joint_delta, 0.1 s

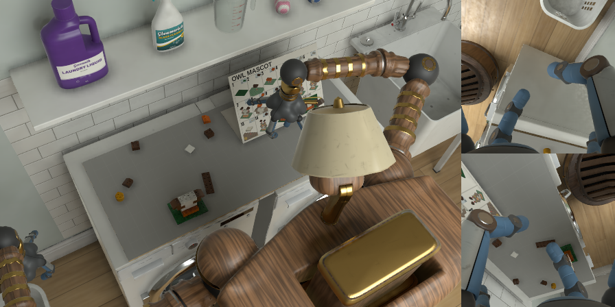R joints 60 102 -76 131 108 -93 -34, 491 -217 321, 0 0 -100, -30 95 0, 44, tips 0 -32 179, 146 0 158, 0 32 179, -146 0 158. L joints 97 89 -98 100 88 -83 -109, 476 714 122, 0 0 -100, 37 93 0, 44, tips 0 32 178, 146 0 157, 0 -32 179, -146 0 157. Torso joints 343. Base. Camera -270 503 1674, 46 -31 -83, -50 -87 5

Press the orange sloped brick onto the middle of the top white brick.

R499499499500499500500499i501500499m500500500r499500499 L499499499499500500500500i499500500m500500500r501500501 B500500500
